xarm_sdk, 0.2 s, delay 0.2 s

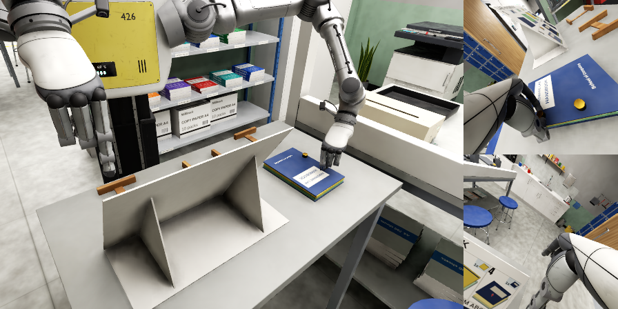R 585 -89 346, 0 0 -100, 98 18 0, 71, tips 9 -10 133, 17 107 136, 7 47 81, -11 43 72. L 423 550 30, 4 1 -100, -55 83 -1, 4, tips 17 -37 122, 19 -65 124, 7 -48 68, -11 -46 60. Base. Camera 971 -75 565, -74 38 -55, 43 90 4
right.set_servo_cartesian([585.0, -88.7, 346.4, 179.9, 0.1, 100.4])
right.set_gripper_position(585)
right.move_thumb(8.7, -10.4, 132.9)
right.move_index(17.0, 107.1, 135.8)
right.move_middle(6.5, 47.2, 80.6)
right.move_ring(-10.9, 43.4, 71.5)
left.set_servo_cartesian([422.7, 550.1, 29.8, -179.3, 2.0, -146.4])
left.set_gripper_position(30)
left.move_thumb(17.4, -36.6, 121.6)
left.move_index(18.7, -64.9, 124.1)
left.move_middle(7.2, -48.0, 68.1)
left.move_ring(-10.7, -46.2, 59.8)
base.move(0.0, 0.0, 0.0)

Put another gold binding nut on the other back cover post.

right.set_servo_cartesian([584.9, -88.7, 346.4, 180.0, 0.1, 100.4])
right.set_gripper_position(590)
right.move_thumb(9.3, -10.5, 133.2)
right.move_index(16.9, 111.7, 133.8)
right.move_middle(6.3, 46.9, 81.1)
right.move_ring(-10.3, 43.1, 71.3)
left.set_servo_cartesian([422.6, 550.5, 27.6, -179.3, 2.1, -146.4])
left.set_gripper_position(38)
left.move_thumb(17.4, -35.5, 121.6)
left.move_index(18.5, -65.7, 124.6)
left.move_middle(7.3, -48.1, 68.0)
left.move_ring(-10.6, -46.0, 60.1)
